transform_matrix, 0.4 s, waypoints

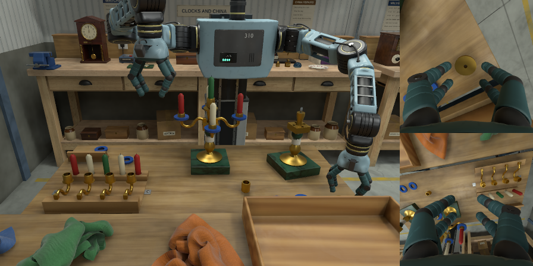R 534 -310 367, 0 0 -100, -21 -98 0, 38, tips 18 -27 131, 19 27 131, -19 27 131, -19 -26 131. L 578 270 53, 0 0 -100, 62 79 0, 51, tips 19 34 131, 19 -34 131, -19 -34 131, -19 34 131. Base. Camera 1268 -244 574, -91 7 -42, 8 100 1
right matrix: 0.977 -0.212 -0.001 0.534 -0.212 -0.977 0.000 -0.310 -0.001 0.000 -1.000 0.367; gripper: 0.038; thumb: 0.018 -0.027 0.131; index: 0.019 0.027 0.131; middle: -0.019 0.027 0.131; ring: -0.019 -0.026 0.131
left matrix: -0.786 0.618 -0.001 0.578 0.618 0.786 0.000 0.270 0.000 -0.001 -1.000 0.053; gripper: 0.051; thumb: 0.019 0.034 0.131; index: 0.019 -0.034 0.131; middle: -0.019 -0.034 0.131; ring: -0.019 0.034 0.131
base: 0.000 0.000 0.000

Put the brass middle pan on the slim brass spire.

right matrix: 0.977 -0.213 -0.003 0.534 -0.213 -0.977 0.000 -0.310 -0.003 0.000 -1.000 0.367; index: 0.019 0.028 0.131; middle: -0.019 0.026 0.130; ring: -0.019 -0.027 0.131
left matrix: -0.786 0.618 0.000 0.578 0.618 0.786 0.001 0.269 0.000 0.001 -1.000 0.013; gripper: 0.052; thumb: 0.019 0.033 0.131; index: 0.019 -0.035 0.131; ring: -0.019 0.035 0.132
